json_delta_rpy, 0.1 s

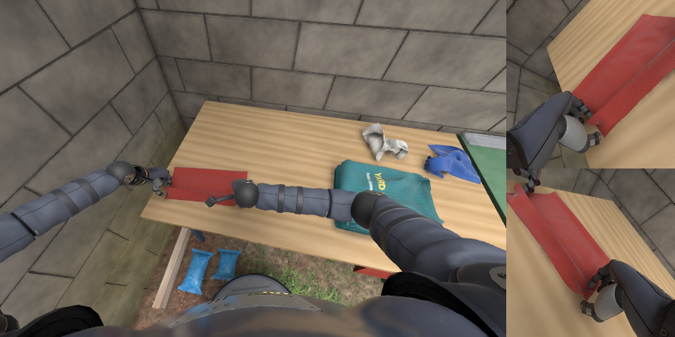R 450 16 820, -9 -2 -100, 99 14 -9, 16, tips 15 25 124, 15 69 125, 7 43 74, -10 40 66, -22 39 59. L 520 306 823, -16 7 -98, -91 37 18, 16, tips 15 -25 124, 15 -69 125, 6 -43 74, -10 -40 66, -22 -39 59. Base. Head -5 55. Camera 122 -6 1496, 57 -5 -82, -9 -100 0

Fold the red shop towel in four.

{"right": {"position": {"x": -1.0, "y": 0.0, "z": 6.8}}, "left": {"position": {"x": -0.7, "y": 0.1, "z": 6.7}, "rotation": {"roll": -0.6, "pitch": -0.9, "yaw": -0.5}, "grip": 0.16}}
